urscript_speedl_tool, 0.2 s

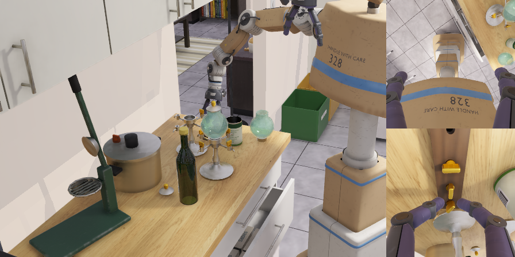R 20 1015 2026, -15 93 -32, 75 -10 -66, 18, tips 0 -17 146, 0 17 146. L 309 475 1498, 0 100 0, -53 0 85, 126, tips 0 75 146, 0 -74 147. Base. Camera 1082, -3 46 89, 100 6 0

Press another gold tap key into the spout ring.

speedl(in_tool([0.022, -0.004, 0.070, -0.02, 0.00, -0.04]), a=5) # right
rq_move(219) # right
set_thumb([0.000, 0.000, 0.000]) # right
set_index([0.000, 0.000, 0.000]) # right
speedl(in_tool([0.000, 0.000, 0.000, 0.00, 0.00, 0.00]), a=5) # left
rq_move(0) # left
set_thumb([0.000, 0.000, 0.000]) # left
set_index([0.000, 0.000, 0.000]) # left
set_base([0.000, 0.000, 0.00])
